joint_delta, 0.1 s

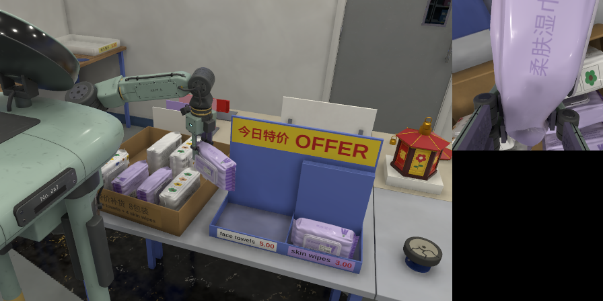R joints -34 113 69 108 -114 -103 34, 617 -178 987, 8 5 -100, -90 42 -5, 31. Torso joints 576. Base. Camera -355 -568 1570, 84 26 -48, 31 -95 3

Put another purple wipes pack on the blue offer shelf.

R586512526477492522361494 B500500500
